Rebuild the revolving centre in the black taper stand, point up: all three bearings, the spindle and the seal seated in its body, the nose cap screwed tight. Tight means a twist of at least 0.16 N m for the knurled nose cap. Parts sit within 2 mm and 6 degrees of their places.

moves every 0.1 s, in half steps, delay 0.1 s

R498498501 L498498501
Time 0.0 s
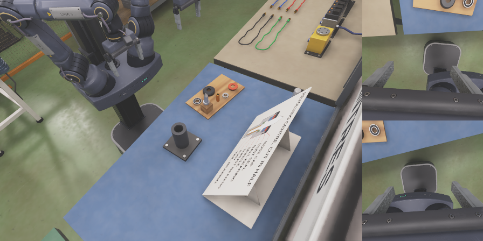C553 R431637425500600500429500429110e353574434 L490638493500600500429500429110e441576554

B503497501
B509490505
B519480510
B528471514
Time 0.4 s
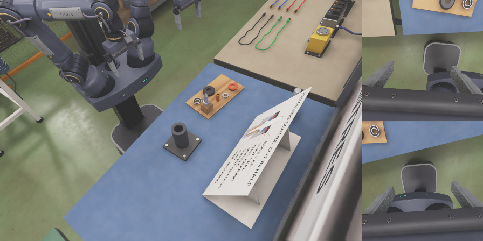C553 R432637423500600500430500429110e354574432 L490638491500600500430500428110e440576552

R497502493 B536463517
B541458520
L499500498 B545455522
B546454522
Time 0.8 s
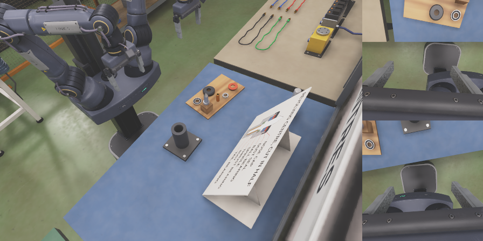C553 R436637403500600500434500425110e357574411 L490638474500600500434500425110e438576535

B543456521
B540459520
B534465517
B524474512
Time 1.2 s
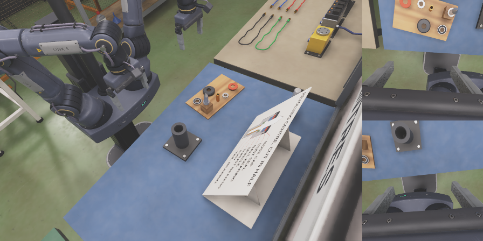C553 R442637381500600500438500421110e363574384 L492638455500600500439500421110e436576512

B515484507
hold
hold
hold
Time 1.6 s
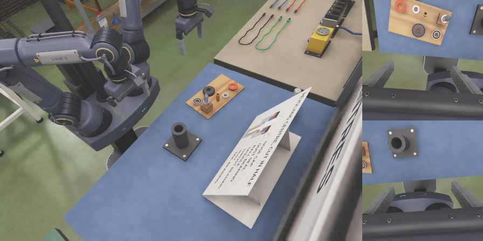C553 R444637374500600500440500420110e365574373 L493638450500600500440500420110e435576503

hold
hold
hold
hold
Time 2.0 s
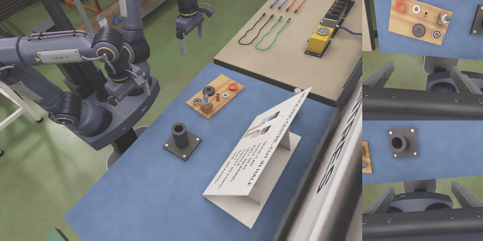C553 R444637374500600500440500420110e366574373 L493638450500600500440500420110e436576503

R498498501502500499500 L502500499499500498496
R499500498507500493500 L523508491495502496500
R501502494516500488496 L547518481490506492490
R503502493524500483500 L572528472487508487500
R505500492527500479493 L587534465483510484493
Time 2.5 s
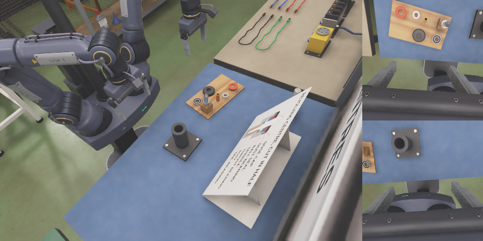C553 R444637374504600506440507420110e364574372 L498640448502600497438499421100e438576502

R505500492529500478500 L593536464482510483500
R505500492530500477495 L595536463482510483493
R504498491532500476500 L595536463482510483500
R504498491532500476500 L596536462481510481494
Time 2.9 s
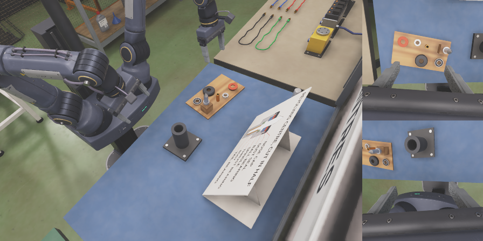C553 R446638372519595526443532424100e358575371 L517648440512598485433497426086e447577495

R504498491530500477500 L596534462481510481500
R505498492530500477495 L595534463481510481493
R504496491532500476500 L597536464481510481500
R504496491532500476497 L596536462481510481493
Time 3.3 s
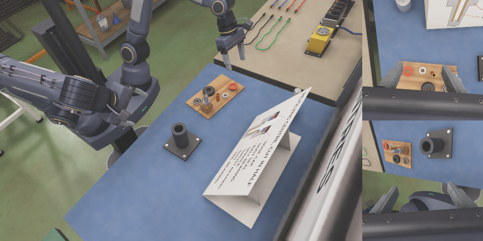C553 R447638370535582546451558435095e354575370 L537656432522593471427496432073e460580489

R504496491530500477500 L596534462481510481500
R503496489531500478500 L596534462480510482494
R503496489531500478500 L596532462480510482500
R503494489530500477495 L595532463481510481493
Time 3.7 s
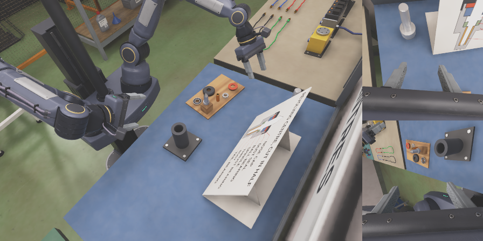C553 R449637368548559565464581453092e357576367 L560665423531584455421497439060e478591484

R503494489532500476500 L594532461481510481500
R502494487532500476497 L588530464482510483497
R502494487530500477500 L572524472484508486500
R501494486530500477500 L555518478488504488500
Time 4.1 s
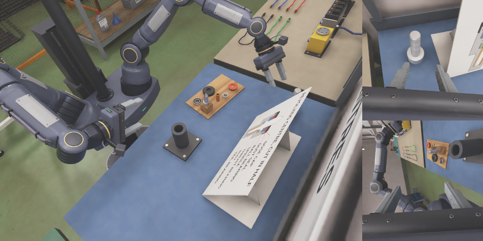C553 R450636365557534575480594473084e362578362 L580672415537574443416499445050e492606482

R499494487531500478500 L528508488493502493500
R499494487530500479500 L509500495
R499496494518500487500
R499498498506500494503
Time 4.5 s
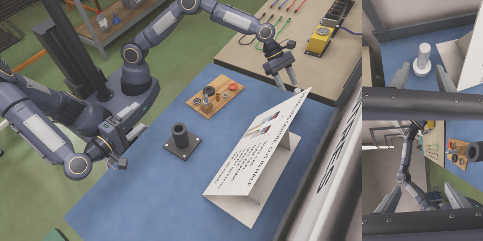C553 R450635362560511580493599492084e367581356 L585674413539570440416500446050e495610482

hold
hold
hold
R497498499500500500494
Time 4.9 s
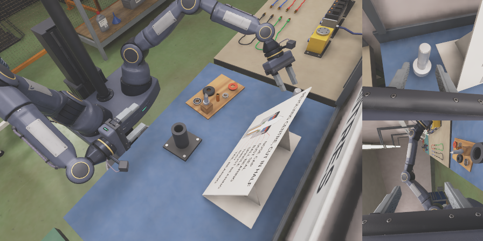C553 R450635362560507580496600494087e368582355 L585674413539570440416500446050e495610482

hold
hold
R498498501500500500505
hold
hold
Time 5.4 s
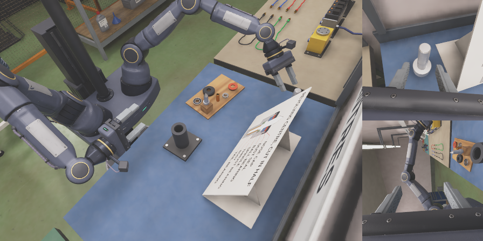C553 R450635362560507580496600494081e368582355 L585674413539570440416500446050e495610482

R497500502
hold
L496496500
hold
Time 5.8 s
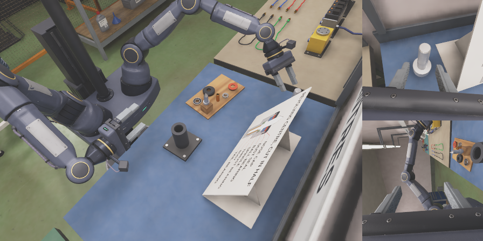C553 R450635362560507580496600494082e368582355 L585674413539570440416500446050e495610482

hold
hold
R499498498503500498503 L508514486
R500496496507500496500 L516534469
R501498494507500493500 L525552456
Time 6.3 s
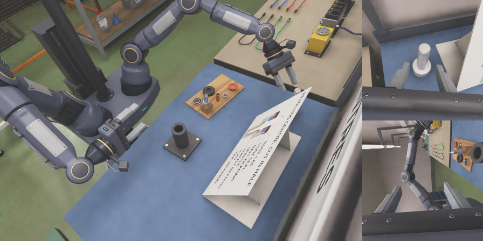C553 R450635362560506580496600495082e369582355 L586674412539570440416500446050e495611481

R498498497507500493500 L526552454500500500500
R497498499505500497503 L523546460
R496498500502500499495 L518536468
L510520482
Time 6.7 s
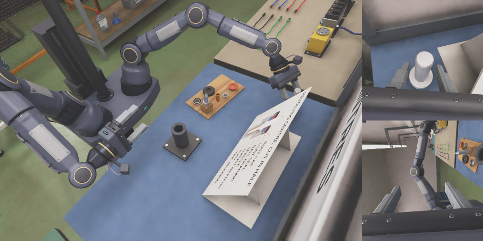C553 R450634361560500580500600500085e370583353 L591685403538570440415500447050e501622473

hold
R498498501500500500505
L497496502500500500466
L498498501
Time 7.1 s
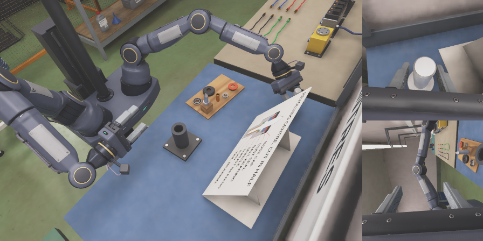C553 R450634361560500580500600500080e370583353 L592688401538570440416500446050e502625470

hold
hold
hold
hold
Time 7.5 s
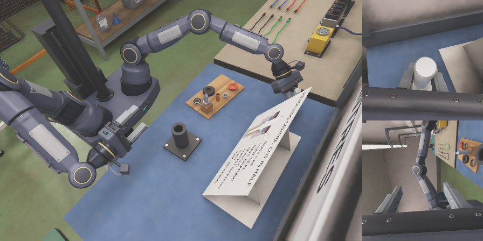C553 R450634361560500580500600500080e370583353 L593688401538570440416500446028e502626470

L496494500
L496478500
L496458500
L498430501
L498418501
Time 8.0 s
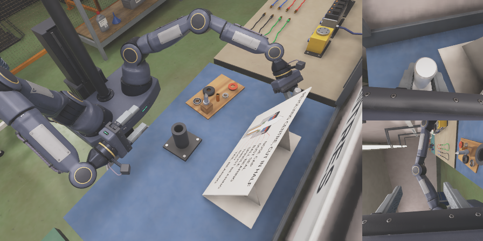C553 R451634361560500580500600500080e370583353 L592686401538570440415499447028e502624470

L497428502
L498444501
L497466502
L497484502
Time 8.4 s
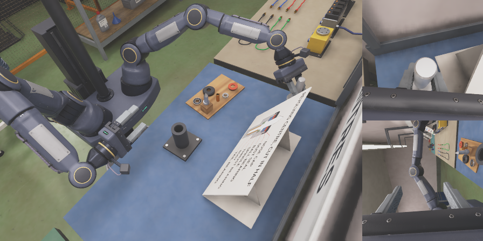C553 R450634361560500580500600500080e370583353 L592672401538570440415500447028e499619469

hold
hold
hold
hold
R494498501
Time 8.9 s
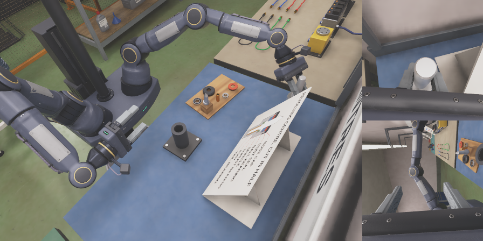C553 R450634361560500580500600500080e370583353 L593672401538570440416500447028e499619469

hold
hold
hold
L477480516495498503500
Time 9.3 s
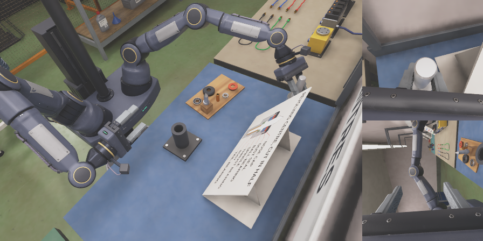C553 R450634361560500580500600500080e370583353 L593672401538570440416500446028e499619469

L453466531491498508500
L428448547488496515500
L413444546484496519500
L402444539479496523500
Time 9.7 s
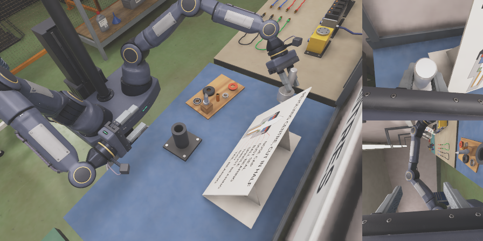C553 R450634361560500580500600500080e370583353 L583666407535568436417490445028e495610478

L396448529477496524500
L395452513476494526500
L391456502476494529500
L392462489476494529500
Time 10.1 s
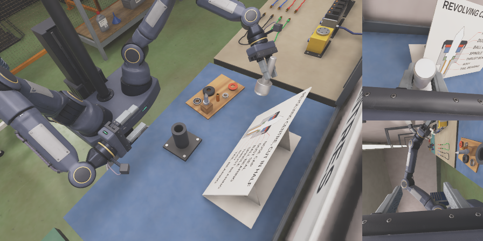C553 R450634361560500580500600500080e370583353 L562656412526562426423467445028e483597492

L396466480475494527500
L398470469473494528500
L398472464471494530500
L401474465473496528500
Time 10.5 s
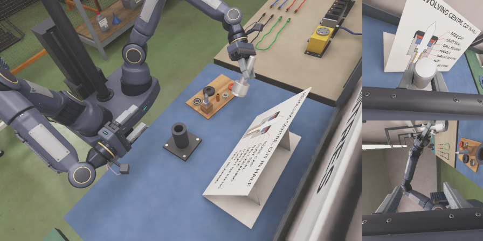C553 R450634361560500580500600500080e370583353 L541651407519552417435443450028e472590498

L399474466474496530500
L402474467476494529500
L400472463473494528500
L404474465473494528500
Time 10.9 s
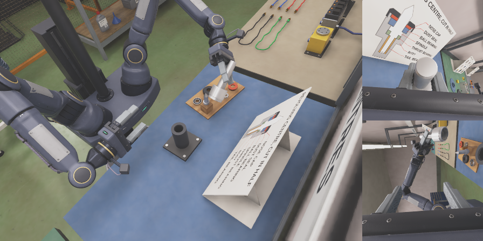C553 R450634361560500580500600500080e370583353 L521646400514539409451423459028e465586502

L404474465474496530500
L406472466473494528500
L401470465471494529500
L405472467473494528500
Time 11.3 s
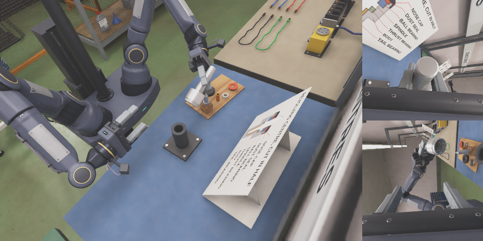C553 R450634361560500580500600500080e370583353 L501641392512524404469409474028e459584503

L406472466473496528500
L406472466472494531500
L410472468473494528500e518504487
L429478476479496523500e525508487
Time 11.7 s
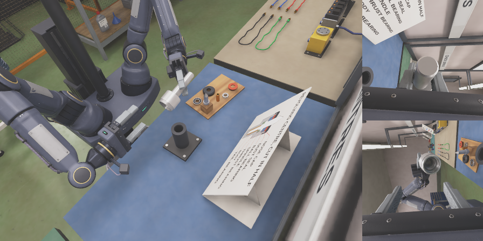C553 R450634361560500580500600500080e370583353 L482637385514508401489401490028e457582501

L447484483484498519500
L471488492
hold
L498494501497500502500
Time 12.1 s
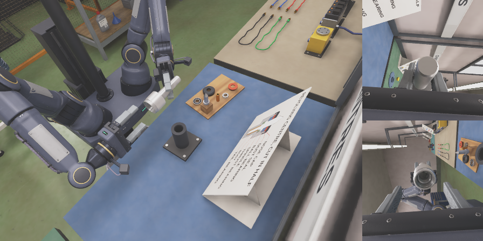C553 R450634361560500580500600500080e370583353 L473634381515501401499400498028e460583499

hold
hold
R513504525502502496500
R529508550506504494500
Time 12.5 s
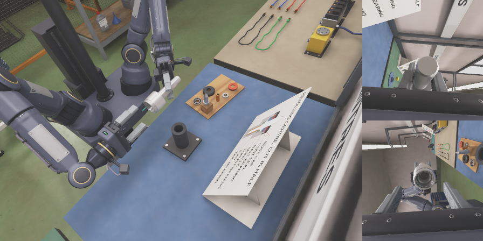C553 R450634361560500580500600500080e370583353 L473635381515501401499400499028e461583499

R542506564507504496500
R542500561503504498500
R542496556
R533496546
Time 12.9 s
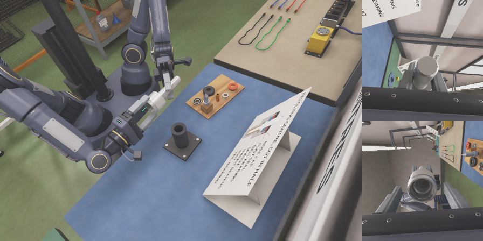C553 R460635375562495578503600504080e374583354 L473634381515501401499400499028e461583499

R520498528
R505498511
hold
R496498500500500500466
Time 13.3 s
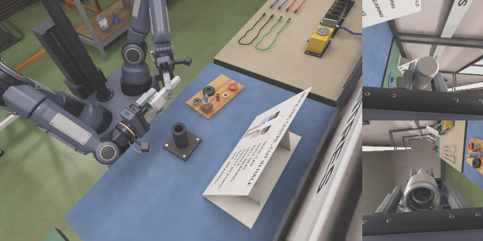C553 R463635378562495578503600504080e375583354 L473634381515501401499400499028e461583499

hold
hold
hold
hold
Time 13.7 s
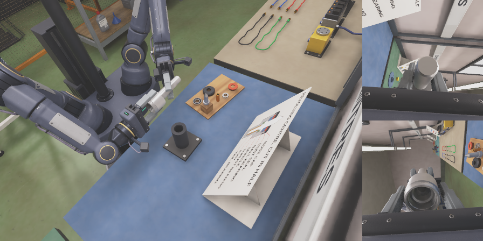C553 R463635378562495578503600504059e375583354 L473634381515501401499400499028e461583499

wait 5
R501500502
hold
L497494502
hold
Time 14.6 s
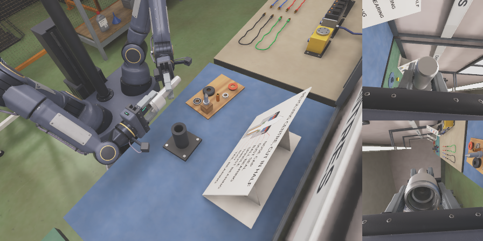C553 R463635378562495578503600504057e375583354 L473635381515501401499400499028e461583499

hold
L496496500497500502515
L496496500497500502514
hold
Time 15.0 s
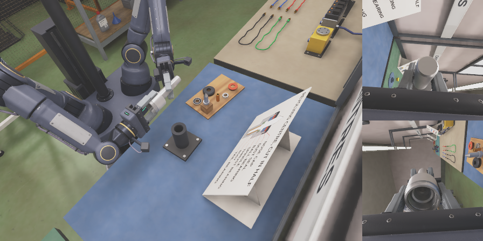C553 R463635378562495578503600504057e375583354 L473635381516501401499400499028e461583498

hold
hold
hold
hold
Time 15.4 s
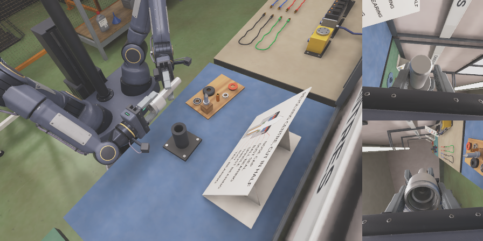C553 R463636378562497578502600503057e375583354 L473634381515500401499400500042e461583498

hold
hold
L499500503
L499502506
hold
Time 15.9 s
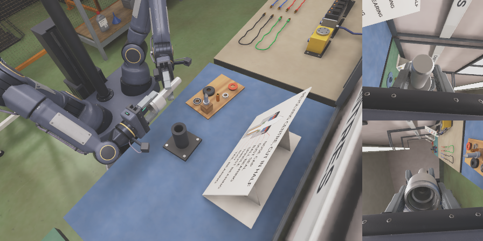C553 R463636378562497578502600503057e375583355 L473634381515500401500400500042e461583499

hold
hold
R485494483500500500500 L515498524
R476496468493500504500 L535498549
R483500473484500512500 L550498570
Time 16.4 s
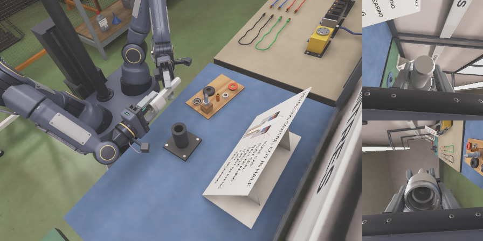C553 R462636377562497578501600502057e374583355 L474634383515500401500400500042e460583500

R499502491477500516500 L558500579502500499500
R510506501473500521500 L565506582511504495500
R511506503470500523500 L558516575522510494500
R512500509472500520500 L545522557531512493500
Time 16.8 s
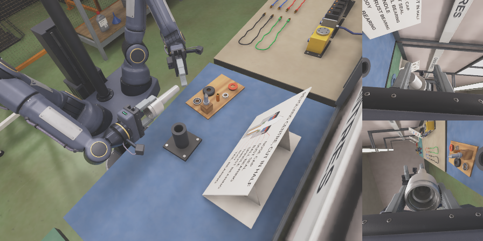C553 R461638374561519577488598486057e370580358 L486635399514503401499400497042e445577501

R514502508474500518500 L535524542534514493500
R513500506474500518500 L526524531535514492500
R512502504475500520500 L521524527534514491500
R510500505475500520500 L518524522534514491500
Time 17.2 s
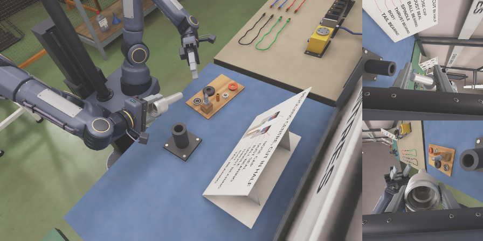C553 R465639375554548569471588462057e368577364 L495641409504528404491405471042e441576499

R510500505474498518500 L517524520534514491500
R512500504472498520500e518494522 L517524520536514490500
R511500503473500521500 L515524521536514490500
R509498504473500521500 L515524521534514491500
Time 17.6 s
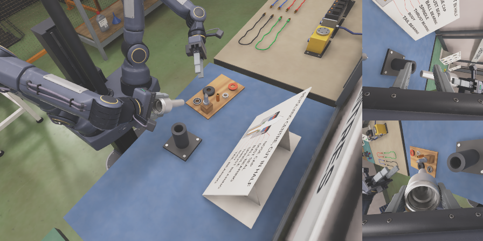C553 R467641376545567558459574447057e371576367 L498646413498548412482414453042e443577500

R508498502474500518500 L515522521534514491500
R508498502474498518500 L515522521534514491500
R508498502472498520500 L516522523534514491500
R510496501472500520500 L516522523535512492500
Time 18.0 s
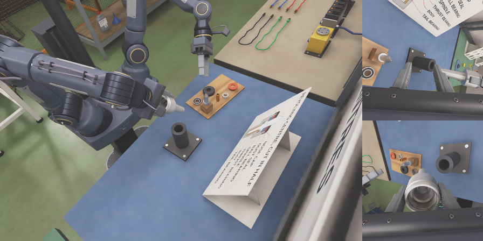C553 R470642376532585542449553432057e376576371 L502651417494569428471430435042e448579502

R511494503472500520500 L516522523535514492500
R508496502473500521500 L518522522534514491500
R508496502473500521500 L519520523534514491500
R507498500471500522500 L516520523536514490500e541516494
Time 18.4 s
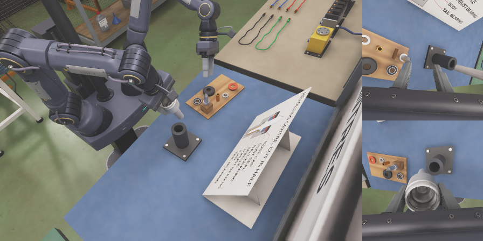C553 R472643376517596522442528424057e385576377 L507656421492585448461449423042e455582502

R507498500472498520500 L517520524536514490500
R506506501479498515500 L519518523534514491500
R503510501487500510500 L519516523534514491500
R499506498493500504500 L519516523536512490500
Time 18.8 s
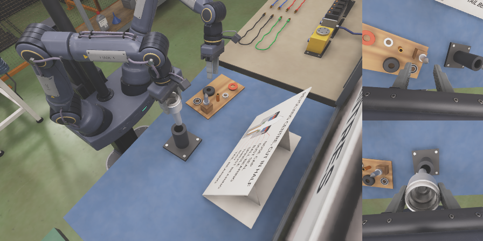C553 R474644377502600503440504420057e395578383 L511660426494596471450472418042e463585500

L515516521534512491500
R496492500 L513512518528512492500
R496492500500500500500 L510508513520508495500
L505504509512504497500
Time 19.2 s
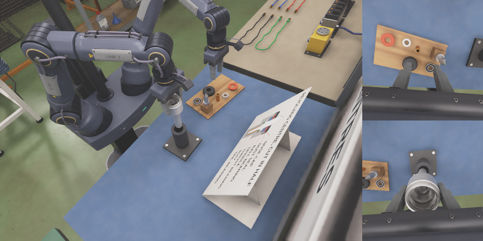C553 R475646376500600500440500420057e397579384 L516664431499600497441497420042e471588494

hold
hold
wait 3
L494498499
hold
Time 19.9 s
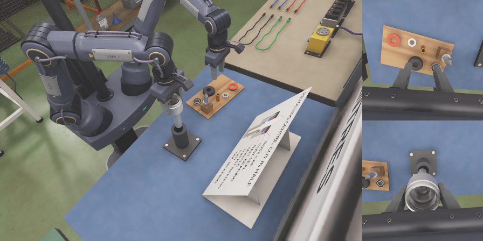C553 R475646376500600500440500420057e397579384 L516665432500600500440500420042e471588493

hold
hold
R493514500
R490536499499500498500
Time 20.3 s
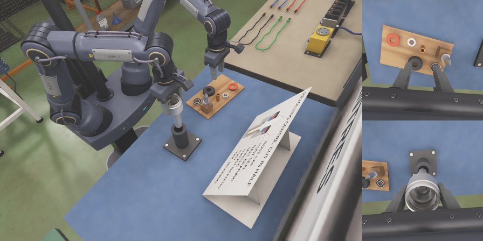C553 R475646376500600500440500420057e397579384 L516665432500600500440500420042e471588493

R492550498
R494552499
R496556500
R497556502
